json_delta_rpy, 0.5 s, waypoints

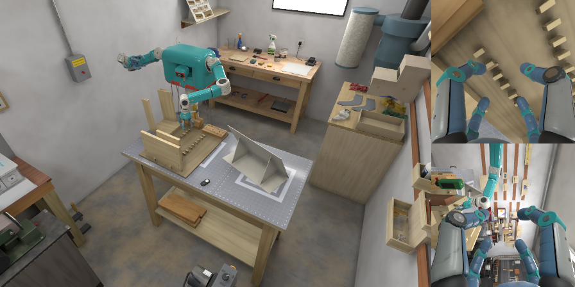R 351 -192 1409, 0 100 0, 71 0 71, 56, tips 0 -34 123, 35 0 123, 0 35 123, -35 0 123. L 474 288 1068, 0 0 -100, -18 98 0, 65, tips 0 40 123, 39 0 123, 0 -39 123, -39 0 124. Base. Camera 1657 1228 2123, -67 -39 -63, -50 86 0

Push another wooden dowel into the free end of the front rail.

{"right": {"position": {"x": -0.3, "y": -0.4, "z": 0.3}, "thumb": {"thumb_x": 0.0, "thumb_y": 1.6, "thumb_z": 0.0}, "index": {"index_x": -0.3, "index_y": 0.0, "index_z": 0.0}, "middle": {"middle_x": 0.0, "middle_y": -0.5, "middle_z": 0.0}, "ring": {"ring_x": 1.2, "ring_y": 0.0, "ring_z": 0.0}}, "left": {"position": {"x": -2.5, "y": 4.3, "z": -30.0}, "rotation": {"roll": 0.0, "pitch": 0.2, "yaw": -6.9}, "grip": 0.64, "thumb": {"thumb_x": 0.0, "thumb_y": 6.4, "thumb_z": 0.0}, "index": {"index_x": 6.7, "index_y": 0.0, "index_z": 0.1}, "middle": {"middle_x": 0.0, "middle_y": -6.8, "middle_z": 0.1}, "ring": {"ring_x": -6.8, "ring_y": 0.0, "ring_z": 0.1}}, "base": {"forward": 0.7, "left": 0.0, "turn_left": 0.0}}
